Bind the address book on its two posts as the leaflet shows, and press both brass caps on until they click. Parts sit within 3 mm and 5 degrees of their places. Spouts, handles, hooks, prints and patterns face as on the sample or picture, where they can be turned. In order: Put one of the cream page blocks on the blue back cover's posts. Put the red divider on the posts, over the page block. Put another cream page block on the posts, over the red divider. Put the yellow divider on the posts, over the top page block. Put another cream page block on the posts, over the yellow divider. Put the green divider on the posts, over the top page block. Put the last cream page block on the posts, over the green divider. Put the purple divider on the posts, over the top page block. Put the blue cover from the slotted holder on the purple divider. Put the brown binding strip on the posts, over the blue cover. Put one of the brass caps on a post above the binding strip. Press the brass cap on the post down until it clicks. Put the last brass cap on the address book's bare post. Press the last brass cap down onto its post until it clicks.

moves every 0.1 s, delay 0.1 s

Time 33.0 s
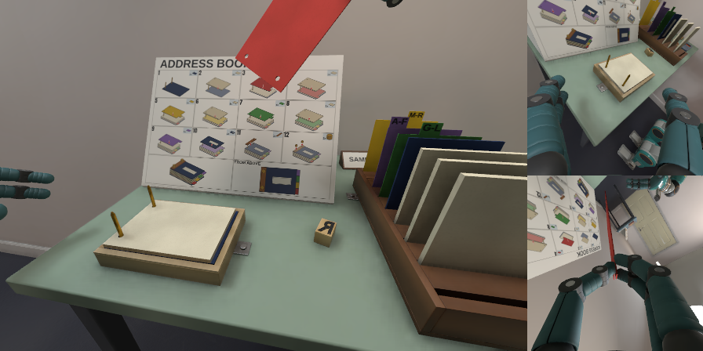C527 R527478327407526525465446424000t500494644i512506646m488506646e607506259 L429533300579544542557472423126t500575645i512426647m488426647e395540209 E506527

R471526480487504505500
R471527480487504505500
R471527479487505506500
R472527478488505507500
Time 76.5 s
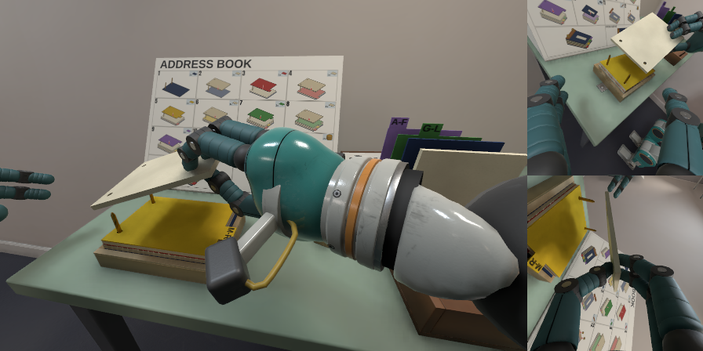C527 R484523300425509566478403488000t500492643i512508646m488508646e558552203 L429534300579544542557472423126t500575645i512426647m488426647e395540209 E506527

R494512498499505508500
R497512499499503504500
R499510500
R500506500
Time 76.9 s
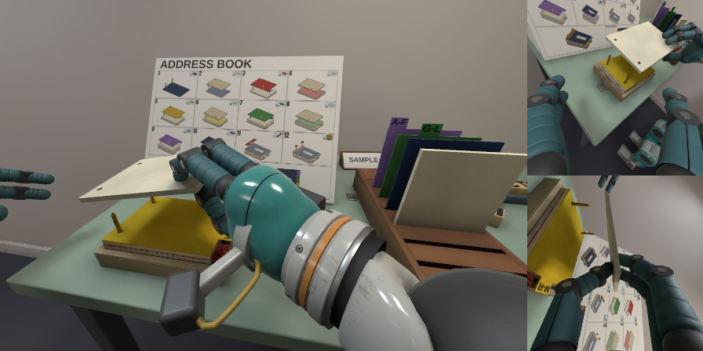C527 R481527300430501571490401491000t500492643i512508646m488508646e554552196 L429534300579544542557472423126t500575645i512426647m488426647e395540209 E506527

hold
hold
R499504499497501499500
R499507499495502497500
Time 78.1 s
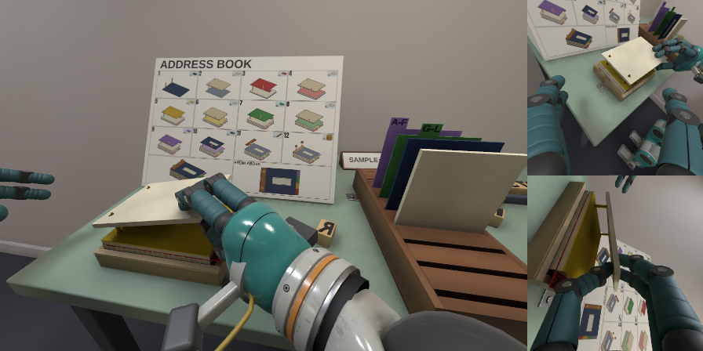C527 R481536300431506573487401497000t500492643i512508646m488508646e553552192 L429534300579544542557472423126t500575645i512426647m488426647e395540209 E506527

hold
hold
Re504501502
Re512501507
Re518501511
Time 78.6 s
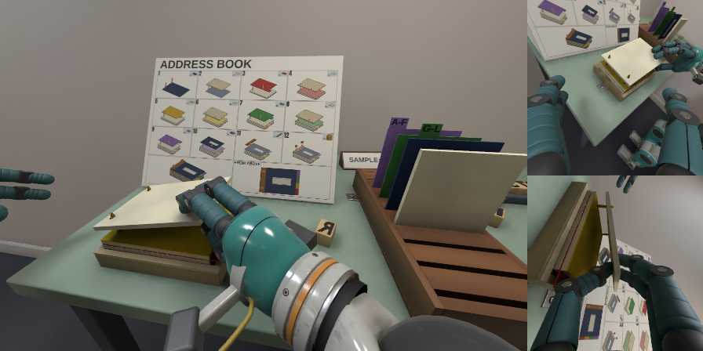C527 R481537300431506573487401497000t500492644i512508646m488508646e554552193 L429534300579544542557472423126t500575645i512426647m488426647e395540209 E506527

Re519501512
R500500500499500499500t500516492i500485492m500484492e514501510
R500499500498500497500t500503499i500497499m500497499e504500506
R500499500495501495500t500499500i500501500m500501500e493500502
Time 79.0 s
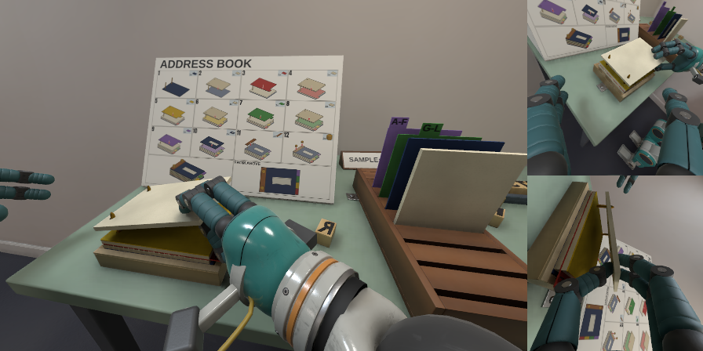C527 R481537300431507572487401497000t500491644i512508646m488508646e561552197 L429534300579544542557472423126t500575645i512426647m488426647e395540209 E506527

R499501500491502492500t500498500i500502500m500502500
R499502500489502489500t500498500i500502500m500502500
R499505500487502487500
R500507501487502487500
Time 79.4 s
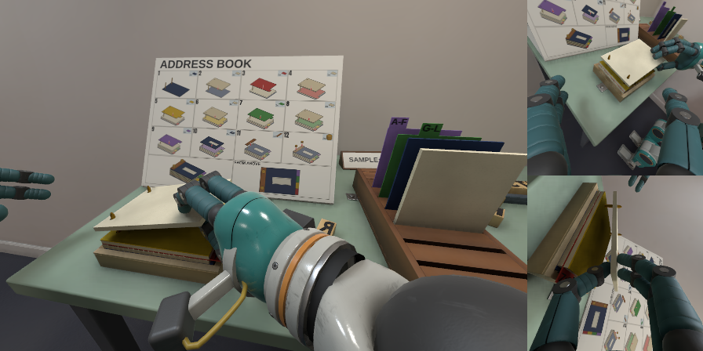C527 R481537300435523572476403509005t500488644i512511646m488510646e555552198 L429534300579544542557472423126t500575645i512426647m488426647e395540209 E506527

R502506501488502489500t500500499
R505504500490502490500t500500499e492499516
R508502499492502492500e502500517
R512500499495501494500m500500499e508500514
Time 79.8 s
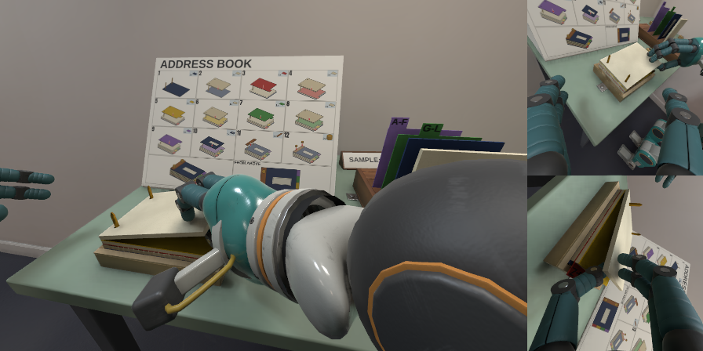C527 R482540300442546568461412526007t500487644i512512646m488511647e547552204 L429534300579544542557472423126t500575645i512426647m488426647e395540209 E506527

R514498499497500495500
R515496500500498496500i500500499
R517493502505495497500
R520489504509492497500t500500501i500502500m500503501
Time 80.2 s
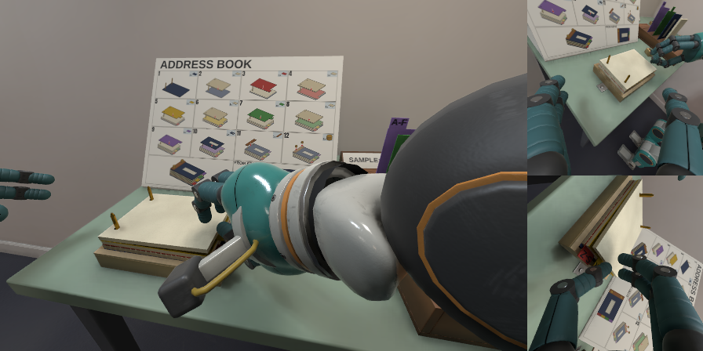C527 R487540299446553565454417530007t500487644i512512646m488511646e551552209 L429534300579544542557472423126t500575645i512426647m488426647e395540209 E506527

R522487506511490497500t500498502
R522486507511488497500i500502501
R522484507510487497500t500498501i500502501
R522484507508487496500m500501500
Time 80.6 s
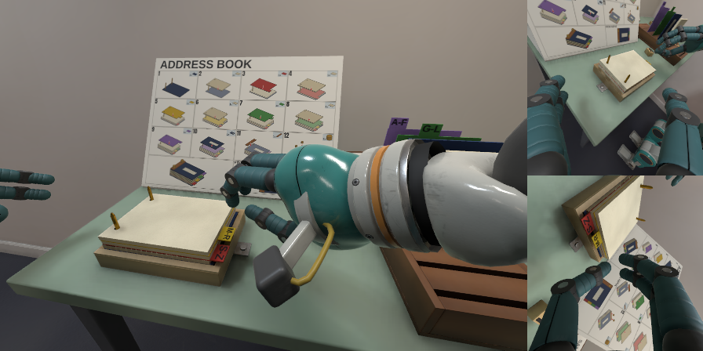C527 R496535301439546564447416510011t500486645i512513646m488514647e566551213 L429534300579544542557472423126t500575645i512426647m488426647e395540209 E506527

R522485507507486495500t500499500
R522485507507486495500e538484522
R522485507506486495500e535482521
R521485507505486494500t500502500i500499500m500499500e534479521
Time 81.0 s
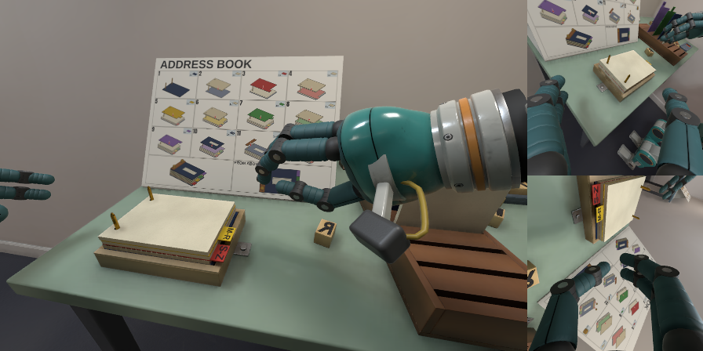C527 R506528304430544556441420489013t500485645i512514647m488514647e584545223 L429534300579544542557472423126t500575645i512426647m488426647e395540209 E506527

R522485508505485494500t500505498i500496498m500496498e533476522
R522486508505485493500t500501500i500498500m500499500
R522485507505485493500
R522484507505485493500i500501501
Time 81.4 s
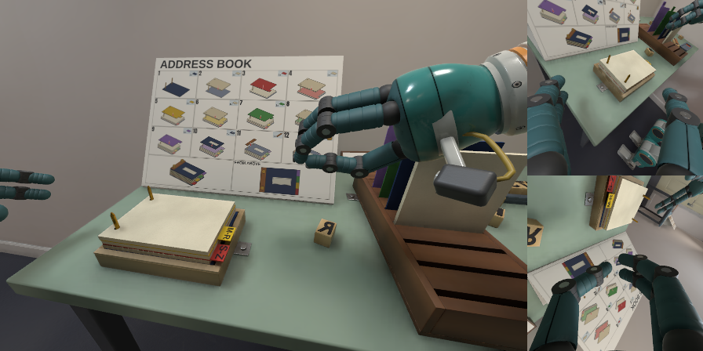C527 R515522307423547544438427470008t500487644i512512646m488512646e598535232 L429534300579544542557472423126t500575645i512426647m488426647e395540209 E506527

R523485507505486493500
R523485506505486492500
R523485506505486492500
R523486507505486492500
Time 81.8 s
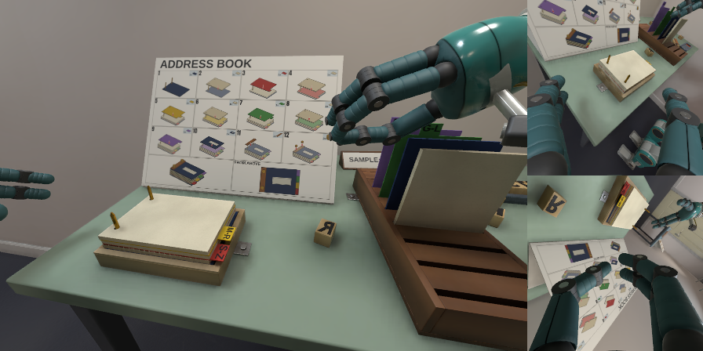C527 R525515309421553531439437451010t500486645i512513647m488513646e607524239 L429534300579544542557472423126t500575645i512426647m488426647e395540209 E506527

R524487507505486491500
R524488507505486491500
R524489506505486492500
R524490506505486492500
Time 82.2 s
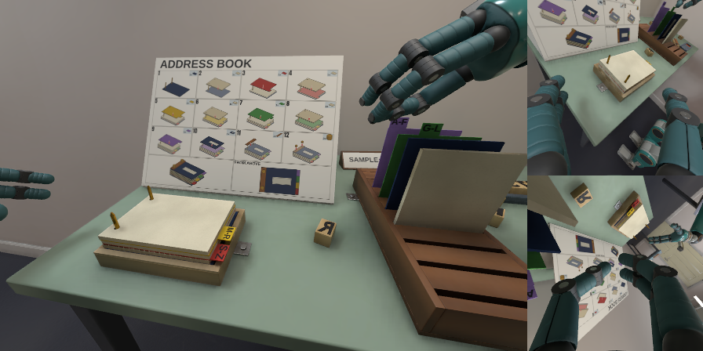C527 R535510312423561518445449434010t500486645i512513647m488513646e612514246 L429534300579544542557472423126t500575645i512426647m488426647e395540209 E506527

R523490506506486492500
R523490506506486492500
R523492506506486492500
R523494506506486493500
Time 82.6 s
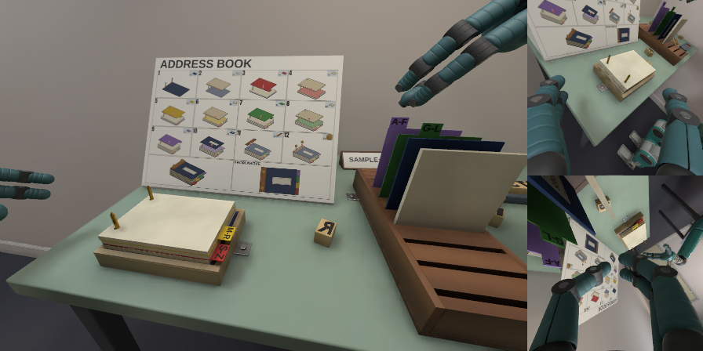C527 R546506314427568508455462419010t500486645i512513647m488513646e614505252 L429534300579544542557472423126t500575645i512426647m488426647e395540209 E506527

R522497506506486493500
R521500506506486493500e504481506
R520504506506486493500e507479503
R519509506506487493500e507480502
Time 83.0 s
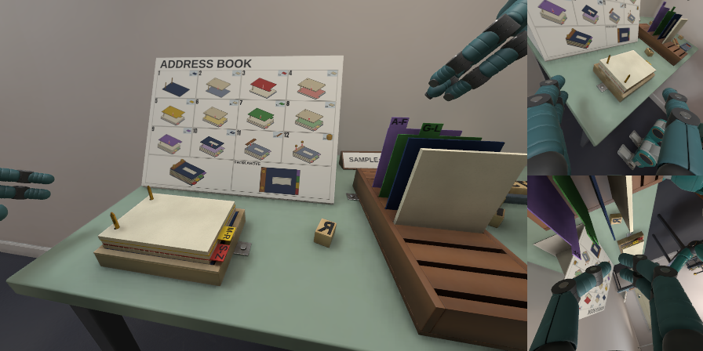C527 R555505316434575499471473408010t500486645i512513647m488513646e615498255 L429534300579544542557472423126t500575645i512426647m488426647e395540209 E506527

R517513506506487494500e505486502
R514513506505488495500e501492503
R509511504504491496500
R505506502503495498500
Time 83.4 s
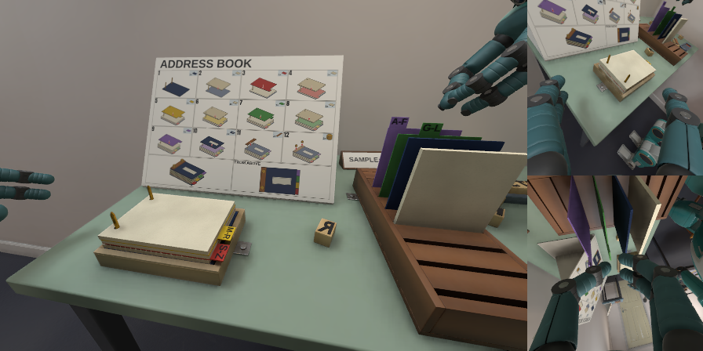C527 R563510319442581494487483402010t500486645i512513647m488513646e617491256 L429534300579544542557472423126t500575645i512426647m488426647e395540209 E506527

R502504501501498499500
hold
R500500500
hold
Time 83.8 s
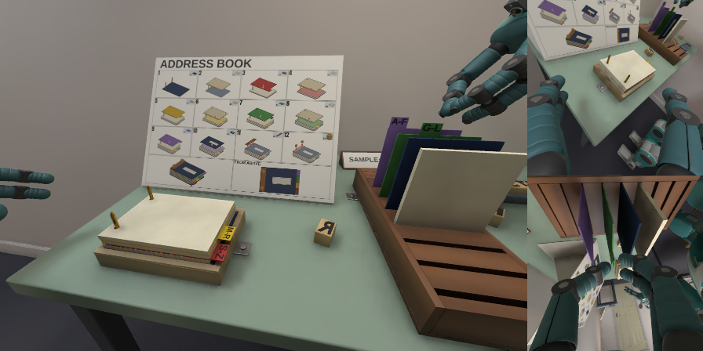C527 R564512319444582493492486401010t500486645i512513647m488513646e617491257 L429534300579544542557472423126t500575645i512426647m488426647e395540209 E506527

R499502500
R495506501
R491510501500499500500
R490512501
R491513501
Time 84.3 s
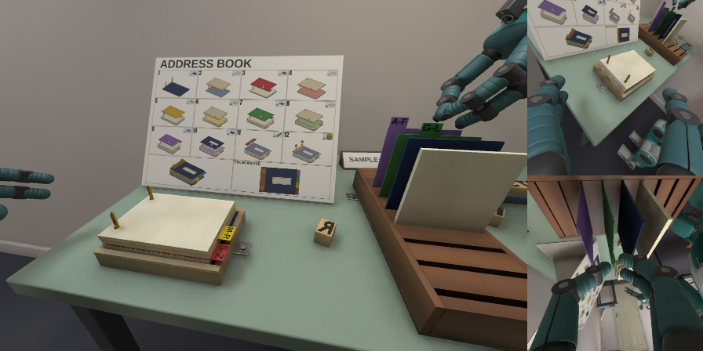C527 R562514320444582492492486401010t500486645i512513647m488513646e616493257 L429534300579544542557472423126t500575645i512426647m488426647e395540209 E506527

R493511502
R495508501
R497504500
hold
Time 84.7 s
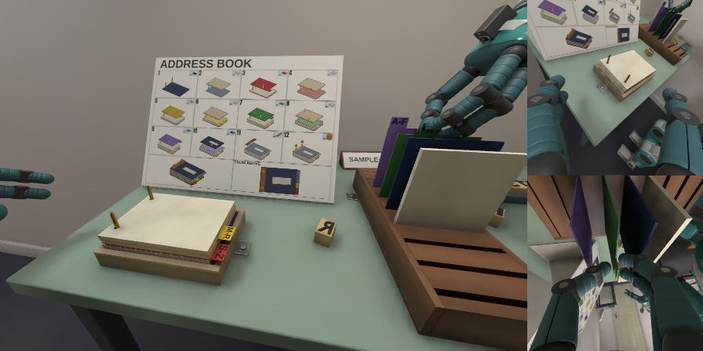C527 R559518320444582492493486401010t500486645i512513647m488513646e614495258 L429534300579544542557472423126t500575645i512426647m488426647e395540209 E506527

hold
Rt500505500i500495500m500495500
hold
Rt500505500i500495500m500495500
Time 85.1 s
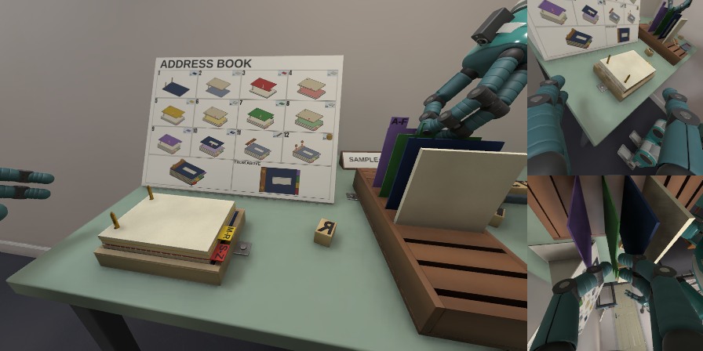C527 R559519320444582492493486401006t500488645i512511647m488511647e614495258 L429534300579544542557472423126t500575645i512426647m488426647e395540209 E506527

Rt500505500i500495500m500495500
Rt500504500i500496500m500495500
Rt500509496i500492497m500493497
Rt500520488i500484491m500484492
Rt500530479i500476485m500477486
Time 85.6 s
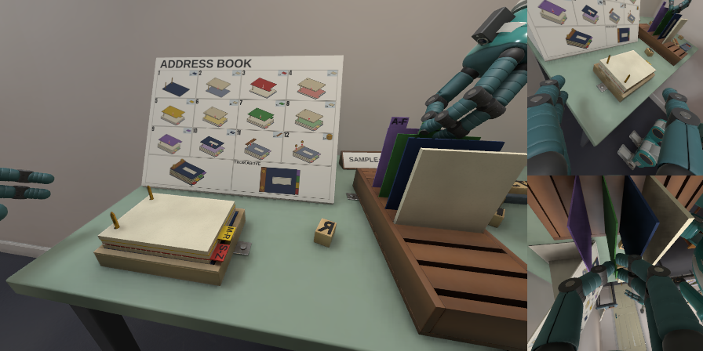C527 R559519320444582492493486401000t500492646i512507647m488507647e614495257 L429534300579544542557472423126t500575645i512426647m488426647e395540209 E506527

hold
R500498500t500529480i500475486m500476486
R500494500
R500487500
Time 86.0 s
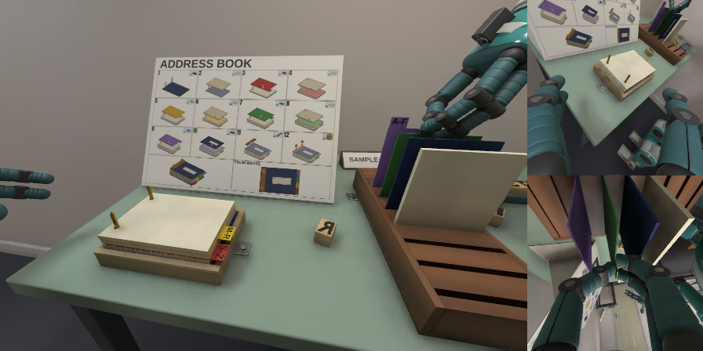C527 R559519320444582492493486401000t500494644i512506646m488506646e614495258 L429534300579544542557472423126t500575645i512426647m488426647e395540209 E506527

R500477500
R497471501500500502500e500484506
R492471502500500505500e502481505
R485475504499500508500e499487506
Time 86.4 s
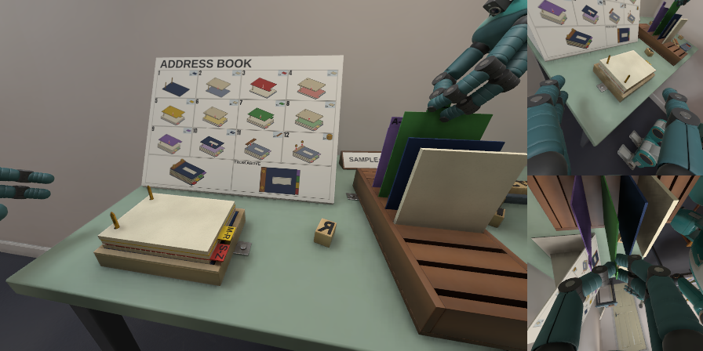C527 R559510320443582492493486401000t500494644i512506646m488506646e614491259 L429533300579544542557472423126t500575645i512426647m488426647e395540209 E506527

R478480507499501512500
R472483510499502515500
R468487512499504516500
R468491513497506516500
